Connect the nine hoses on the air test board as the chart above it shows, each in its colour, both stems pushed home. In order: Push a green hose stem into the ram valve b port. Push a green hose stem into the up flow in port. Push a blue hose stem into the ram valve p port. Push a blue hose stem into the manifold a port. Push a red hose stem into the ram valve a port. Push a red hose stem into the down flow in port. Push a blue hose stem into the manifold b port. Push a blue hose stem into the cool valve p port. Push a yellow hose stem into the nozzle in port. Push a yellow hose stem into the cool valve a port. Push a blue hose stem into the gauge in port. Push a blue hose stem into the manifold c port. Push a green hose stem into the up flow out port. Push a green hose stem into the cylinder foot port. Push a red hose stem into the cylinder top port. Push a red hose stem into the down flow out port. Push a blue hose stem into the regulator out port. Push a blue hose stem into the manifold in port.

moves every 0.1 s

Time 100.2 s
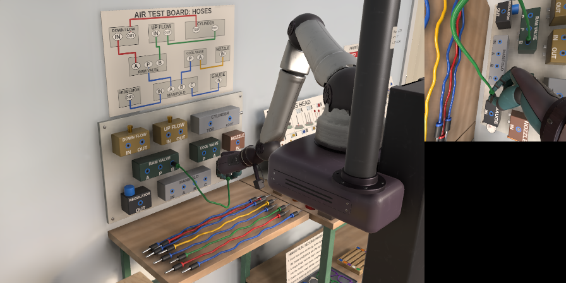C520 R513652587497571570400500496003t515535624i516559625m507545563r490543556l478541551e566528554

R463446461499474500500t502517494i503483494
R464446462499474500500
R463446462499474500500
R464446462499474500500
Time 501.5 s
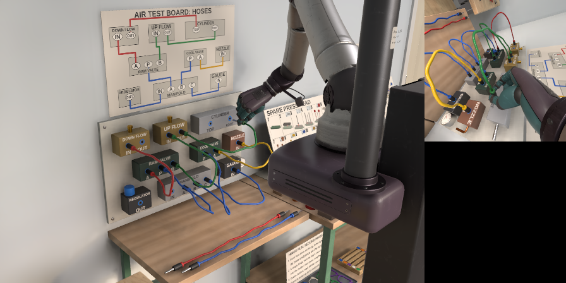C520 R527610605462582543425500433002t515536624i516559625m507545563r490543556l478542551e562504542

R498501504504499503500
R496501507505499504500
R494501509504499503500
R494501509
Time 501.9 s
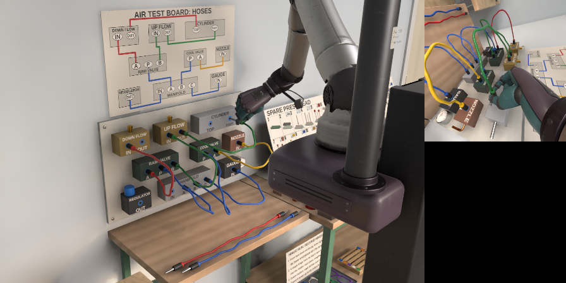C520 R525611607458579546426500433002t515536624i516559625m507545563r490543556l478542551e563505543

R494500507
R495499504
hold
hold
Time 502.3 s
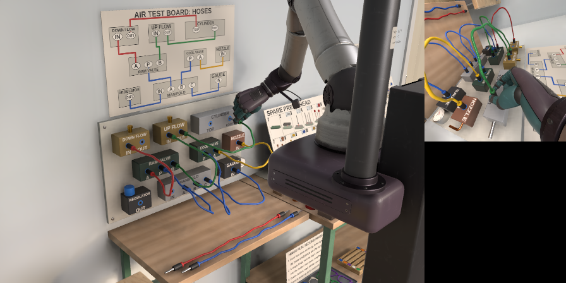C520 R524611609458578546426500432002t515536624i516560625m507545563r490543556l478542551e562506544

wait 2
R500499500t505528488i505473488m500500501r500500501
R500499501t506535483i507467483
R498499503t506535482i507466482
R497499505t506535482r500500499
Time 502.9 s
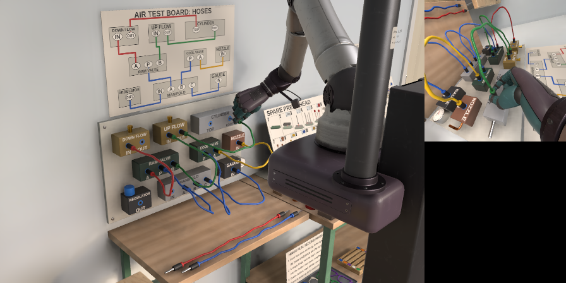C520 R524611609458578546426500432001t515536624i516559625m507545563r490543557l478542551e562507544

R495499506m500500499
R495499507
R495499506
hold
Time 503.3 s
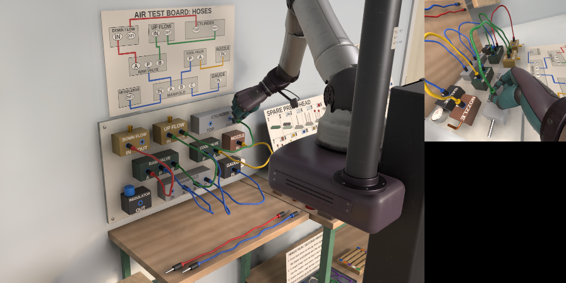C520 R522611611458578546427500432000t515537624i516559625m507545563r490543556l478542551e562508545

hold
hold
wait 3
R498498503
R496497506
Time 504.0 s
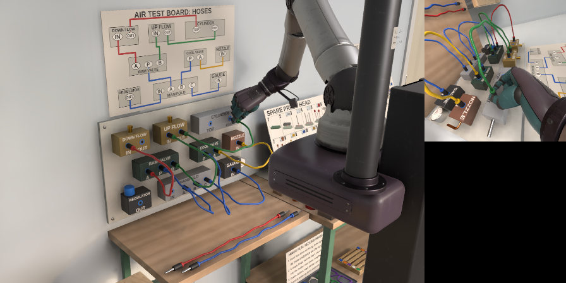C520 R522611611458578546427500432000t515537624i516559625m507545562r490543556l478542551e561508545

R494497509
R492497511
R490498513
R490498512t502532484i507465481
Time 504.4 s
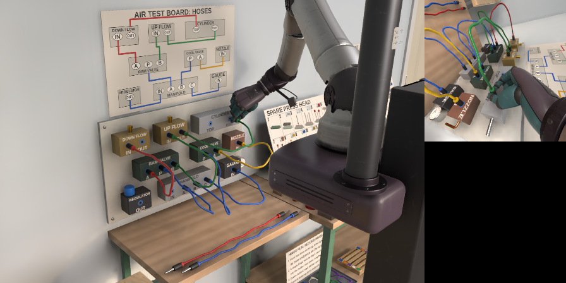C520 R521610613458579545427500432000t519538624i516560626m507545562r490543556l478542551e561510545

R492498510
hold
hold
Rt499532484
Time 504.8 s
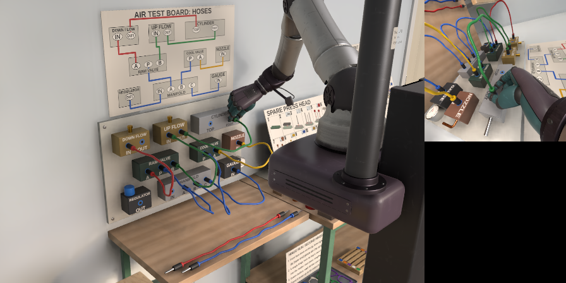C520 R519610615458579545427500432000t519538624i516560626m507545562r490543556l478542551e560511546

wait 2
R499498502t498517494i503481493
R500498501t501500500i500499500
R502496500t500498500i500502500
R504494497t500496500i500504500
R509487491t498493500i500504499m500500502r500499502l500499501
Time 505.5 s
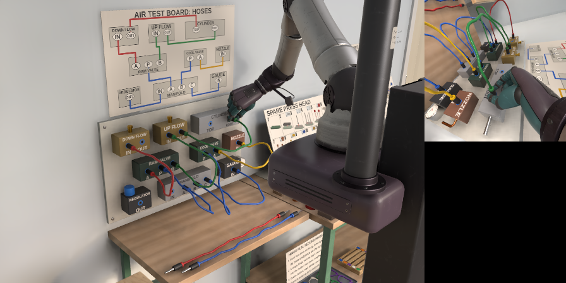C520 R519610615458578546426500432004t520535624i515564626m507545562r490543556l478542551e560510546

R514480484t497494500m500499507r500497503l501498505
R521478475500504501500t497496500m500499505r500498506l500499503
R525480467501508501500t497498500i500499500m500498505r500499504l501499505e514463476
R530488459501515501500m499500505l501499504e517459472
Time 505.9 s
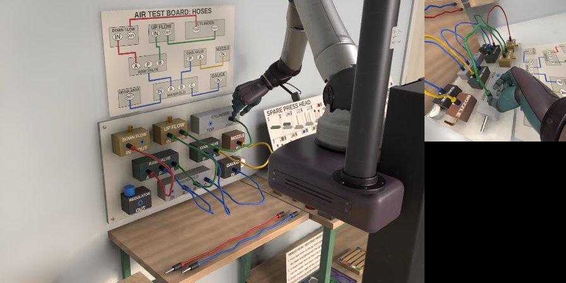C520 R525604610459578547424500435010t517530624i515566625m507543568r490540561l478540555e563502541

R532494454501520501500m499500505r500500502e518460469
R534503451501524501500t499500500m499501504r500500502l500499502
R534509451501525501500r500500502l500500502
R534516452501526500500r500500502
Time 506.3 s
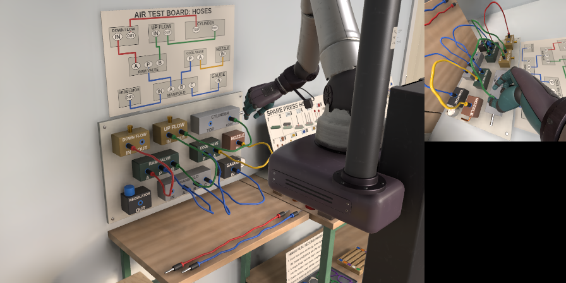C520 R534603598468577556413500450010t515529624i515565625m506543573r490540563l478539559e568491532

R533522455501526500500m500500501r500500502
R531528457501526500500r500500502
R529532459502526500500
R527536461502526500500
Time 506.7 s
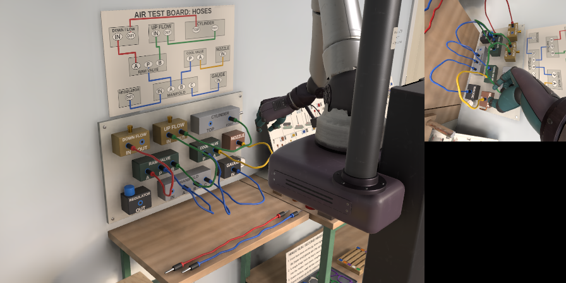C520 R545611584486575564402499479010t515529624i515565625m506543574r490540566l478539560e573488529

R526539464502526500500
R524541467502527499500
R523543470502527499500
R520546474502527499500
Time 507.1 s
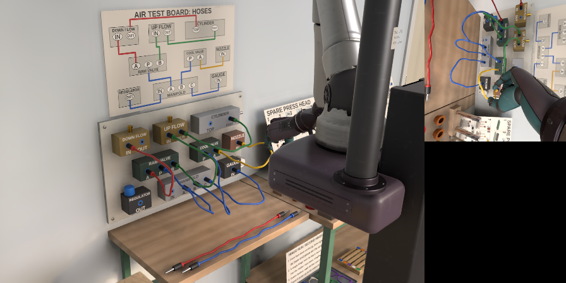C520 R553623574504574567400499507010t515529624i515565625m506543574r490540566l478539560e573496537

R518548478502527499500
R515550483502526498500
R513551488502526498500
R510553493502526498500
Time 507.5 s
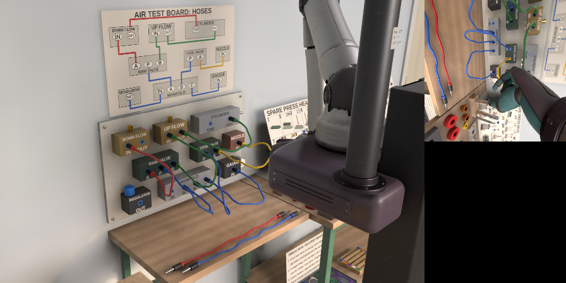C520 R559639568523573564406500534010t515529624i515565625m506543574r490540566l478539560e570513549

R507554497502527499500e488569525
R503554501502527499500e490566520
R500555505502526498500e490564515
R496557511501524498500e489562510
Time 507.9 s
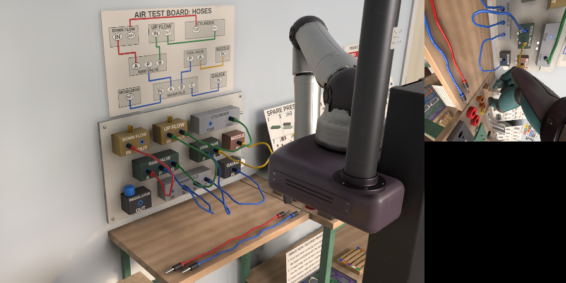C520 R561655568541572557419500559010t515529624i515565625m506543574r490540566l478539560e567534556

R493559515501521499500e490559507
R492553517501515499500
R492543515500509500500
R494527510500504500500
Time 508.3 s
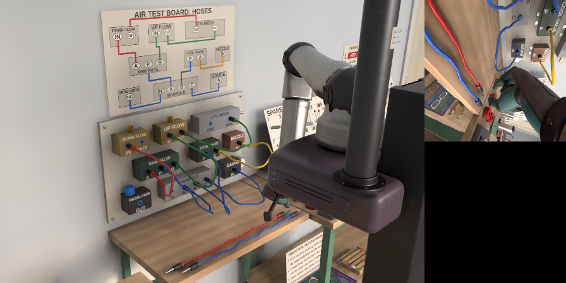C520 R559670572551570549431500572010t515529624i515565625m506543574r490540566l478539560e563551557

R497514506
hold
hold
hold
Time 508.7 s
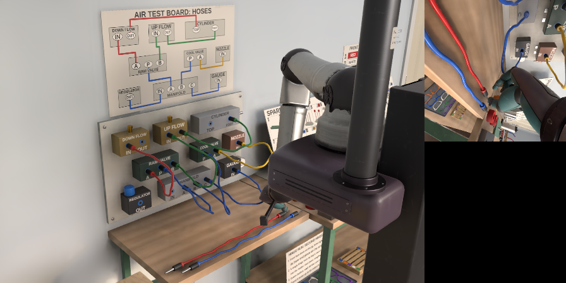C520 R558676574552571548433500574010t515529624i515565625m506543574r490540566l478539560e563554557

hold
R500504499500501500500t500503499i500496499
R499508500t501515496i502485496m500500498r500500498l500500498
R499513500t501507498i501493498m500500499r500500499l500500499
R499514500500501500500t502517494i503484494m500500497r500500498l501500498
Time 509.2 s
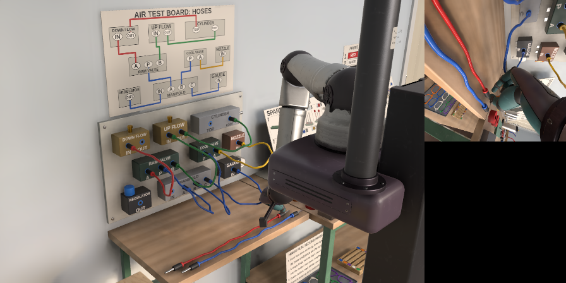C520 R558678574553571547433500574000t516539622i517555623m506543573r490540565l478539559e562556557

R500513499t499491503i498509503m500500502r500500501l501500501
R500511499m500500502
Rt500488504i498511503
Rt501493502r500500501
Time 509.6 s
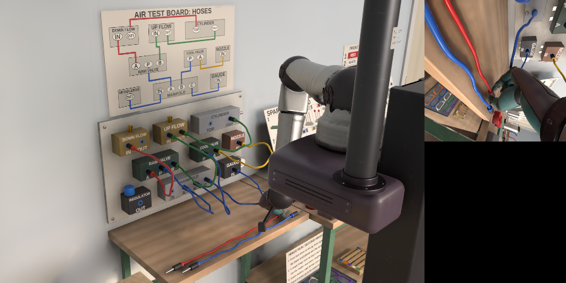C520 R558682574553571547434501575007t515531624i515563625m506543574r490540566l479539560e562559557

Rt501498500i500501500
Rt500501500
hold
Rt500501500
Rt500507500i500495500
hold
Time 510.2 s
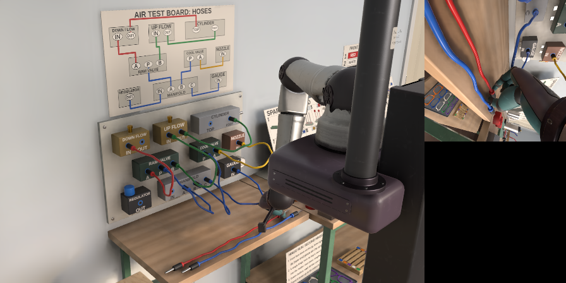C520 R558682574553571547434500575009t515530625i515564625m506543575r490540566l479539560e562560557

Ri500495500
Rt500503499i500498499
Rt501509497i501491497m500500498r500500499l500500499
Rt502516494i503484494m500500497r500500497l500500497
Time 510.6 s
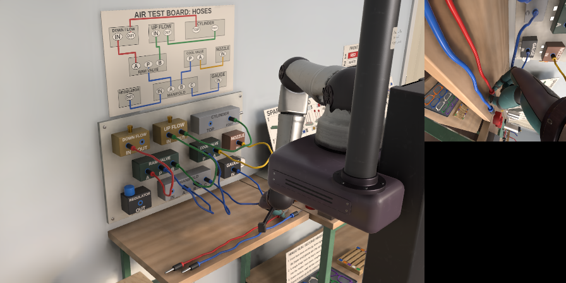C520 R558682574553571547434500575003t515534625i515560626m506543574r490540566l479539560e562560557

Rt501514495i502486495
Rt501508497i501491497m500500497r500500497
Rm500500497r500500497l501501498
Rm500500497l501501498
Ri501492498m500500497r500500497l501501498
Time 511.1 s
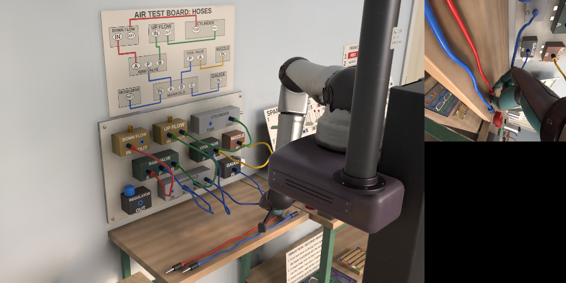C520 R558682574553571547434500575002t515535624i516560625m506544570r490540561l479540556e562560557

Rm500500497r500500497l500500498
hold
Rm500500497r500501497l500500498
R501497500
